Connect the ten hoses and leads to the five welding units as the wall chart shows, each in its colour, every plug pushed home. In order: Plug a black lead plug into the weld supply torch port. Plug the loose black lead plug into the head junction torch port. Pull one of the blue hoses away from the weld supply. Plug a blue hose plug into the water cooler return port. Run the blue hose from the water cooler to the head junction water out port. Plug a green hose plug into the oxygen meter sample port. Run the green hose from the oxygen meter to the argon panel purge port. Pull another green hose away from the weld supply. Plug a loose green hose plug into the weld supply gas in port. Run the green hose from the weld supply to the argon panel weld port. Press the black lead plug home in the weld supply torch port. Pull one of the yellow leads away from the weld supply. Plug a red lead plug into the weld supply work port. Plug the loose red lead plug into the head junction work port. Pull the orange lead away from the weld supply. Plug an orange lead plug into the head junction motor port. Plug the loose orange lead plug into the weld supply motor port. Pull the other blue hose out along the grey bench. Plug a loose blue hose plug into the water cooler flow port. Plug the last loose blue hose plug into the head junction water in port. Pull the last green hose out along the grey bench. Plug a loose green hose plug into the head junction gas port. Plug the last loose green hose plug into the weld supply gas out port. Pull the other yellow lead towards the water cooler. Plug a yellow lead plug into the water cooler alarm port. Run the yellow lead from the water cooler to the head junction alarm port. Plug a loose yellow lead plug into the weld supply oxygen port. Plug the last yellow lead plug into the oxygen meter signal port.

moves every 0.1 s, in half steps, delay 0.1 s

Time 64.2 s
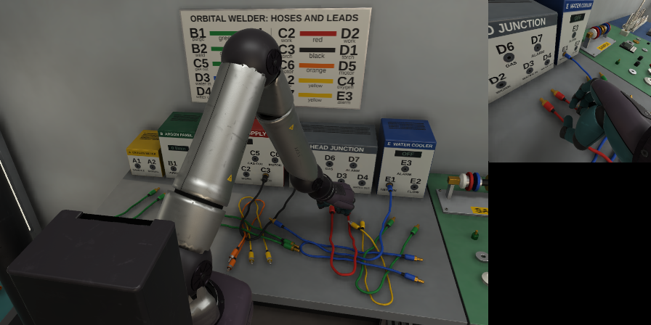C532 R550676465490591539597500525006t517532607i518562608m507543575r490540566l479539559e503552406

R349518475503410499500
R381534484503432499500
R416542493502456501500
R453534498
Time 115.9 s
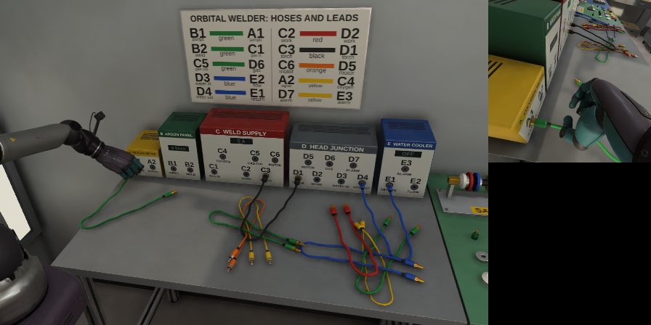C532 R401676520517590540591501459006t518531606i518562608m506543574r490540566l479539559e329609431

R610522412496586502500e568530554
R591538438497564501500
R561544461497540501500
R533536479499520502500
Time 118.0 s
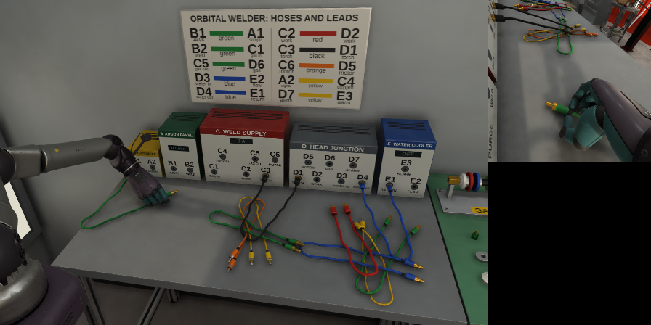C532 R426694506532591524559501420006t518531606i518562608m506543574r490540566l479539559e346621443

hold
Ri501495500
hold
Rt500497500i499500500
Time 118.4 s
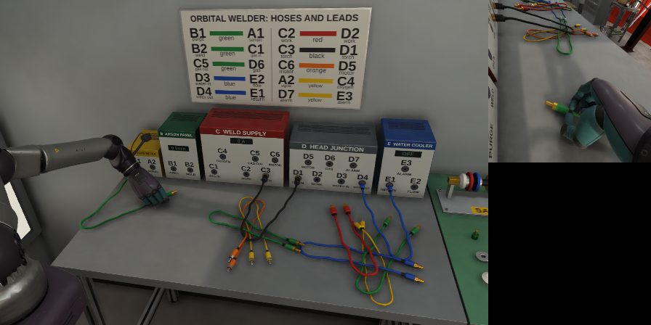C532 R426694506532591524559501420000t518536606i518557608m506543574r490540566l479539559e346621443

Rt500502499i500497499m500500499r500500499l500500499
Rt500504498i501495498m500500497r500500497l500500497
R499500497
R499494497m500500497r500500497l501501497
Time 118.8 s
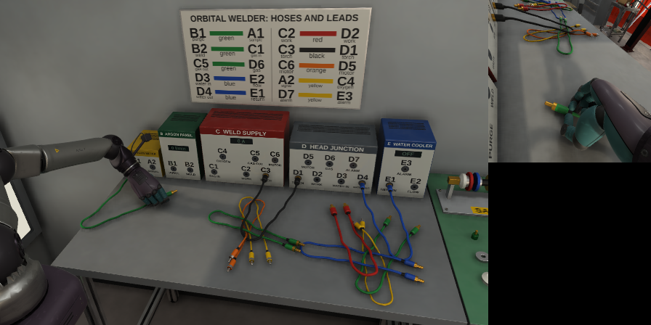C532 R426694506532591524559501420000t518535606i519556607m506543573r490540564l479539558e346621443

R501486498t500504498m500500497r500500497
R501470498m500500497l501501498
R502458497t500503499i500498499m500500497r500500497l500500498
R502464497t500502499r500501498
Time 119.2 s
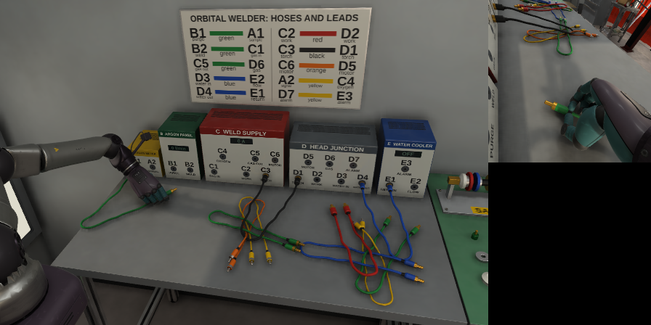C532 R426693506532592524559501419000t518536606i519555608m506543569r490540561l479540555e345620443

Rm500501499
R501490498m500501500r500501501l500500501
hold
hold
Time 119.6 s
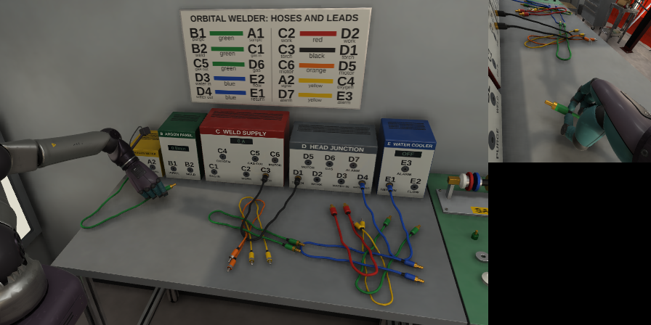C532 R426688506532591524559501420000t518535606i519555608m506544567r490541559l479540554e345617443

hold
R502494504501480498500e481504490
R505492511501458498500t500503499i501497499
R505488518502430497500r500500499
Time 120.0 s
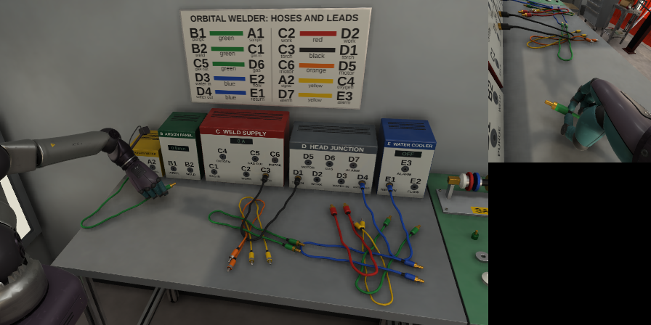C532 R426688506531591526563501423000t518535606i519555608m506544567r490541560l478540554e344617442

R508488524502410497500t500504498l500500499
R510494533503404495500t500505498i500496498m500500499r500501498
R510498543505412496500t500506497i500495497m500500498l500501498
R512504551504438498500t500506497i501494497m500500497r500501498
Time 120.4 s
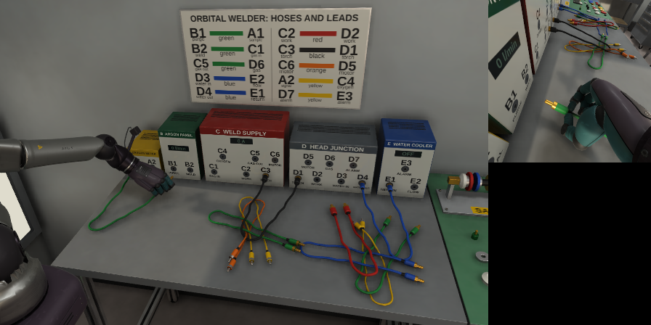C532 R427687511517591539591501459000t518536606i519555608m506544566r490542559l478540554e337611438

R513504554t500507497r499501498l501501498
R510504540501484498500i501493496m500501498
Rt500505498i500495498l500501499
R503500507t500503499i501497499
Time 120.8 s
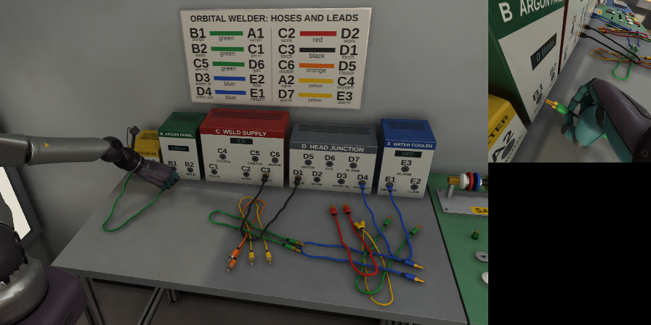C532 R428688519509590542598500479000t518536606i519554608m506545563r490543557l479542551e341607440

Rm500499501r500500501l500499501
Rt500504498i501496498m500499502r500499501
Rr500499501
R503498499
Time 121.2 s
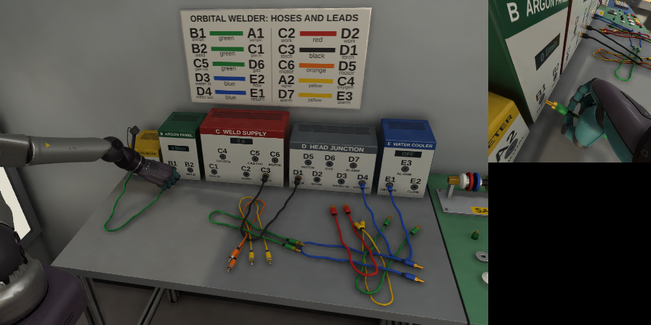C532 R428688520509590542598500480000t518536607i519555608m506544564r490542558l478541552e342608440

R503496502
R504494505
R504494508
R505494511
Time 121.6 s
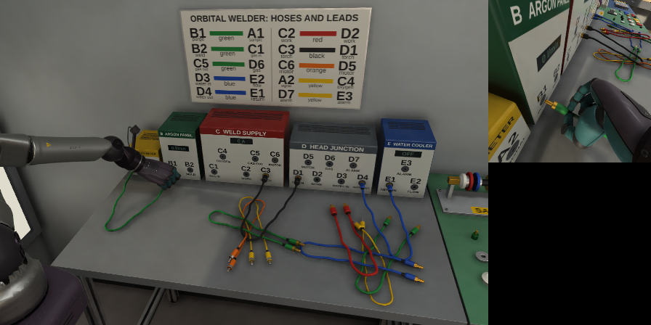C532 R428688521509590542598500480000t518536607i519555608m506544565r490542558l478541552e342608441

R505490511
R505486511
R505484511
R505484515m500500501r500500501l501500501
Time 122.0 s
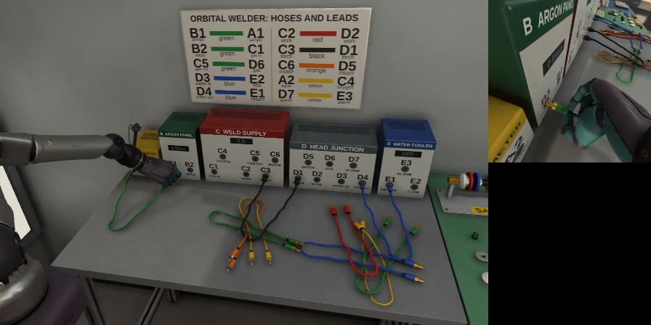C532 R429686522509590542598500479000t517536607i519555608m506544565r490542558l478541552e343608441

R503488514t501505497i501495497
Rt502506497i501494496m500500499r500501499l501501499
Rt502507497i501493496r500501498
Rm500501498l500501498
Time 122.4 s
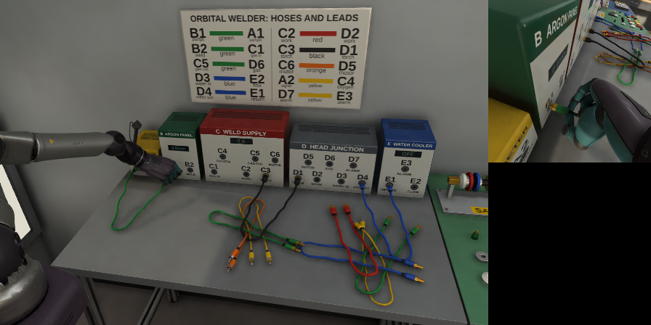C532 R429685524509590542598500479000t516536606i519555609m506544565r490542558l479541552e344608442

Rt503508496i502492495
hold
R501496503t503510495i502490494
R499494509t503515491i503485490l500499501
R498494513t503519489i503482487
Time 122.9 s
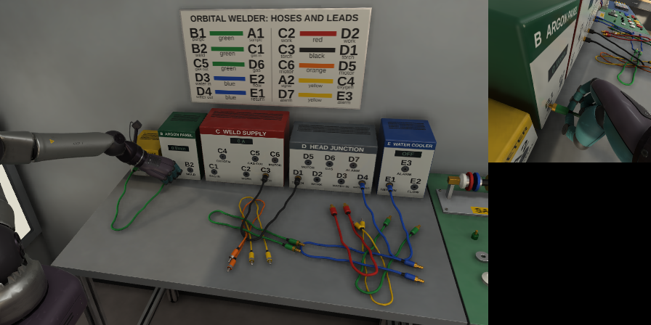C532 R429685524509590542598500479000t516536606i519555609m506545563r490543557l478542551e344608442

R500492519t504519489
R500492522l500501499
R500490526r500501499
R497490529m500500499
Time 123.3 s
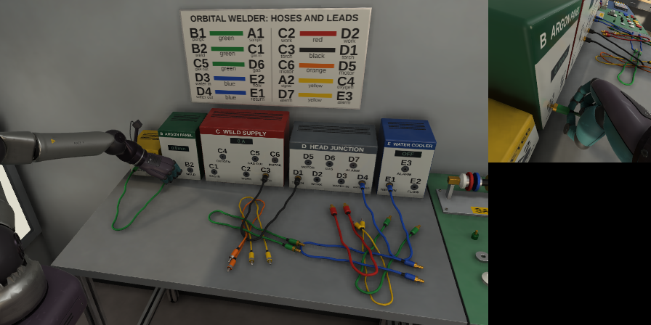C532 R430685524509591541598500479000t514538605i519555608m506545563r490543557l478542551e345608442

R498490532
R497490534
R497490534
R496490531
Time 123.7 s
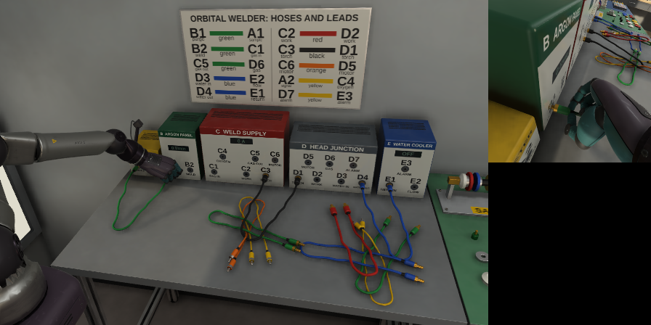C532 R430685525510591541597500478000t513538605i519556608m506545562r490543556l478542551e346609443

R498494518
R501496506
R500498500
R500498500
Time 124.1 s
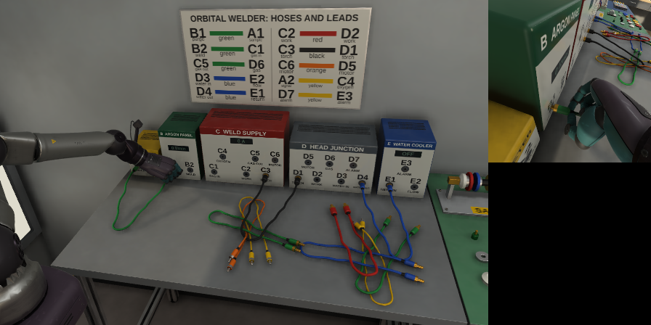C532 R430685525510590542598500478000t514538605i519555608m506545562r490543556l478542551e345609443

R499496502
hold
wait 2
R499494509
R497492515
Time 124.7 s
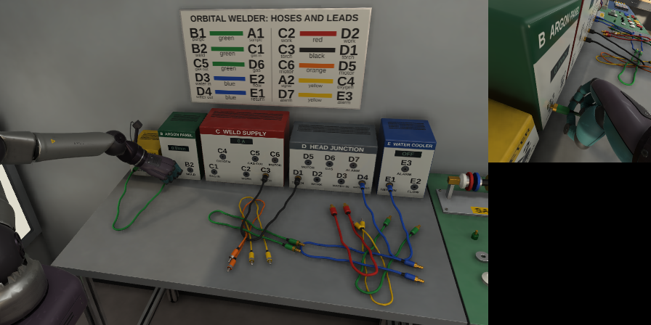C532 R430685524509590542598500479000t515538606i519555608m506545562r490543556l478542551e345608442

R496490521
R496488528
R494488534
R494486539
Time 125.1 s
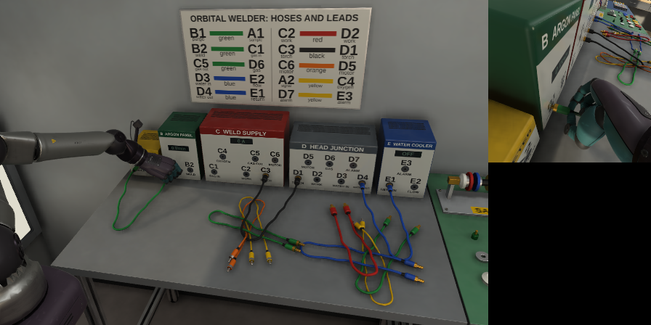C532 R430685525510591541598500478000t513538605i519556608m506545562r490543556l478542551e345609442

R494488542
R496488543
hold
R495488537
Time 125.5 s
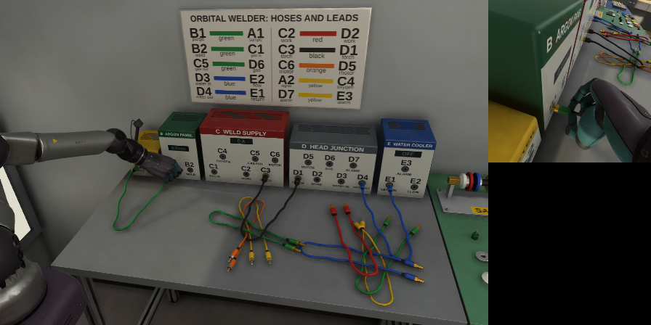C532 R430685525510591541597500477000t511539605i518556608m506545562r490543556l478542551e346609443

R497494522
R498498503
R498500492
R498500492
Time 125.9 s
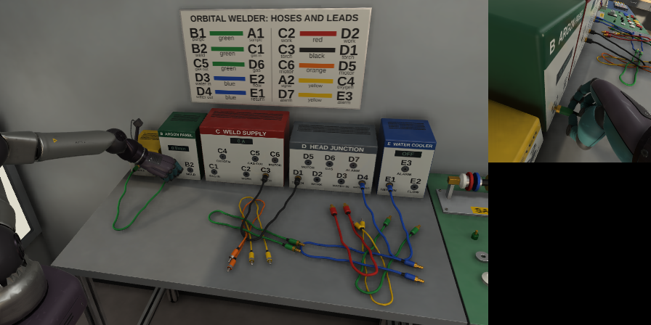C532 R430685526510590542598500478000t511538605i519557608m506545562r490543556l478542551e346609443

hold
hold
hold
hold
R498496503
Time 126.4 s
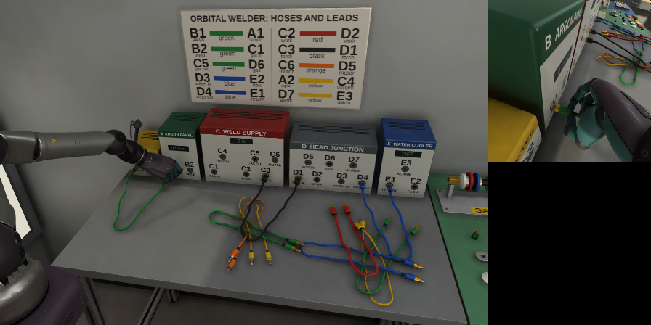C532 R430685525509590542598500479000t513537606i519556608m506545562r490543556l478542551e345608442

R498494511
R498492518
R496492524
R496490531
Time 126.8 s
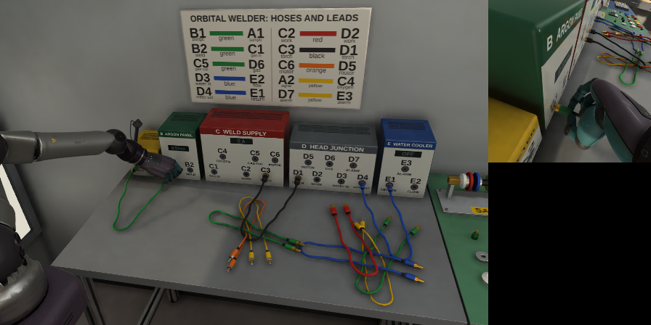C532 R430685526509590542598500479000t512538606i519556608m506545562r490543556l478542551e346608443

R496490536
R495490537
R495490533
hold
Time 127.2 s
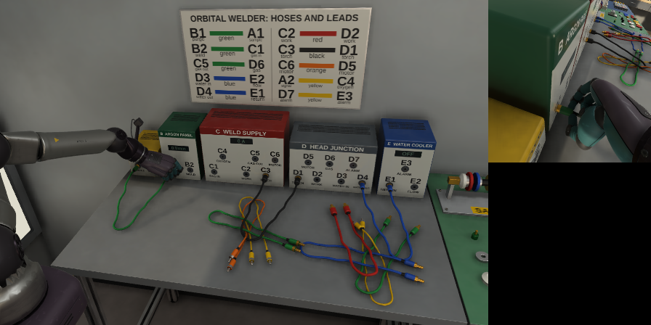C532 R430685527510591541598500478000t511538605i519557609m506545562r490543556l478542551e347610443

R496490528
R498494511e497500498
R500498493e489498495
R500500488
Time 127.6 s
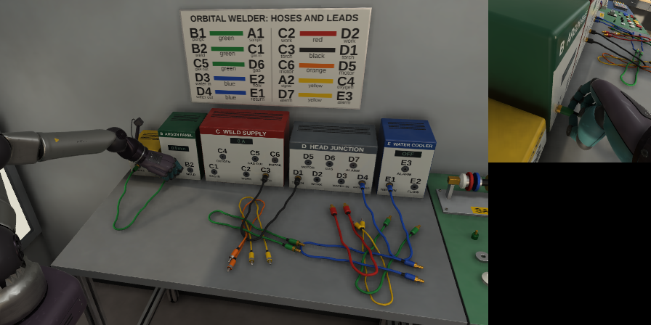C532 R430685528510590542598500478000t510538605i519557609m506545562r490543556l478542551e347610443

R500500488
hold
R500498493
Rt506516490i503482488
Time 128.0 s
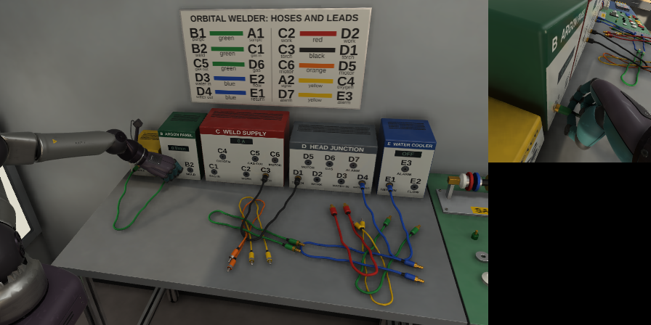C532 R430685527509590543598500479000t513537606i519556609m506545562r490543556l478542551e345609443

Rt506517489i503481488
Rt506518488i503481487l501500500
hold
Rt506518489
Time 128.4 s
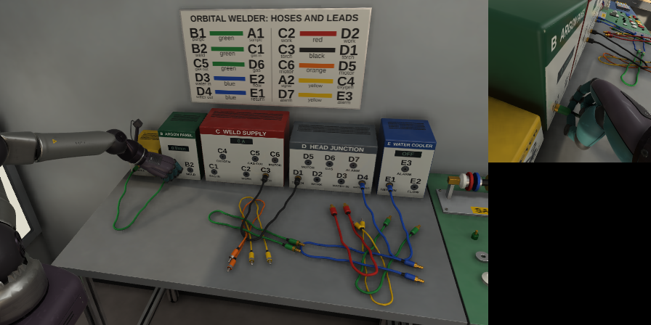C532 R430685526509590542598500480000t514537606i519556609m506545562r490543556l478542551e345609443

R501496498t505513492i502487491m500499503r500499502l500499501
Rt504503498i500498496m500498507r500498506l501498505
R502498501t504495501i499506499m500499506l501497506
Rt504494502i499507500m500499508l501498506
R502498501t503494501i499506500m500500503r500500502
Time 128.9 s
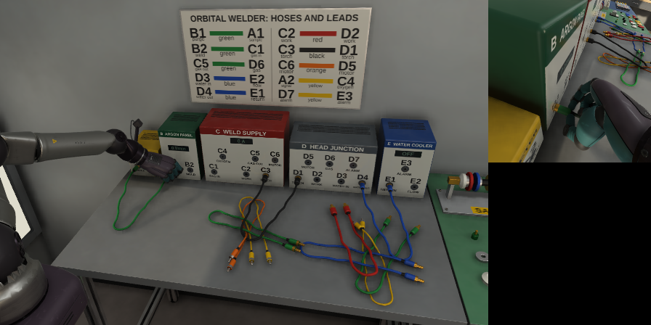C532 R430685526509590542598500480000t515535606i519558607m506543568r490542561l479540555e345609443

Rt501497499i499502500m500500504r500500502
Rt500500499r500500502l500500502
Rr500500502
R501494496
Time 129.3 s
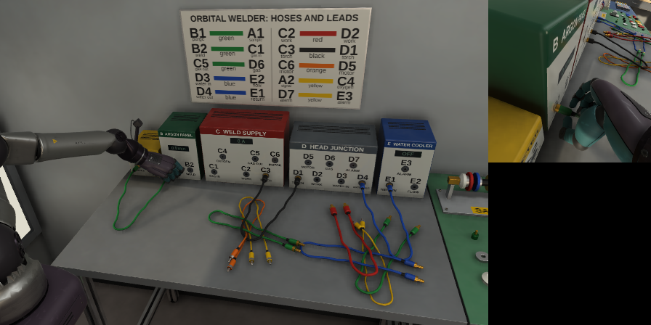C532 R430685527509590542598500480008t518530606i518563608m506543574r490541564l479539559e346609443

R503472488r500499501
R507448471502502501500r500499501
R519434431500504500500
R536436387499508502500
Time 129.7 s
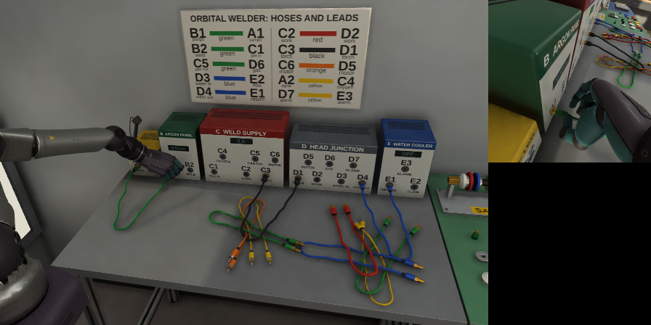C532 R430680524509590543598500479007t518531607i518563608m506543574r490541565l479539560e345606442

R559452359497510501500
R583468348497514501500
R601484349497514501500
R612496351497516501500
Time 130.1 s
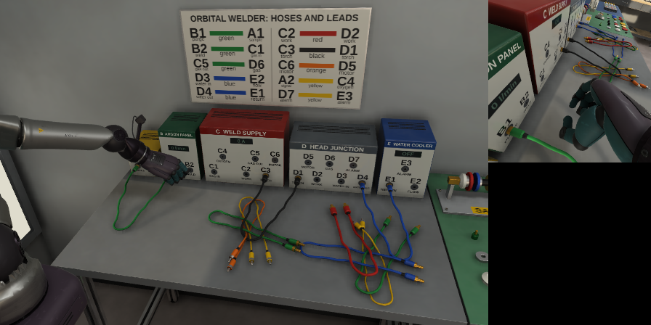C532 R440673503511590541596500474007t518531607i518563608m506543574r490540566l479539560e343593437

R615516360497514501500
R609536373497514501500
R589554408497510501500
R563560441
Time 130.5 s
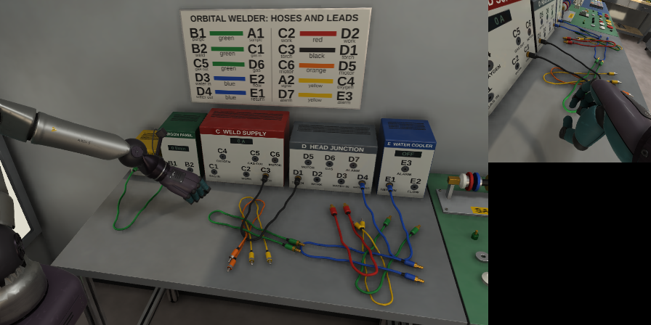C532 R458676482514591539594500466007t518531607i518563608m506543574r490540566l479539560e354583439

R536546471
R517526485500502500500
hold
hold
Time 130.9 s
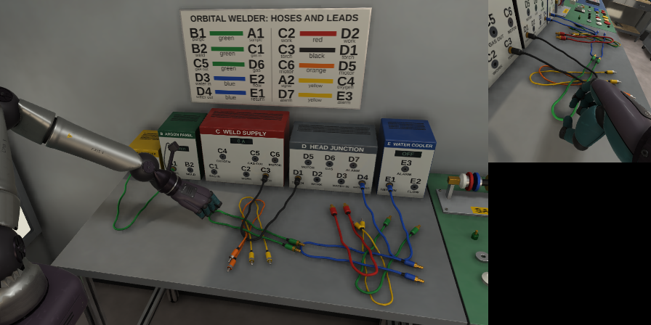C532 R464683477514591538594500465007t518531607i518563608m506543574r490540566l479539560e363584443

hold
hold
R504512508
R508528517
R511542524
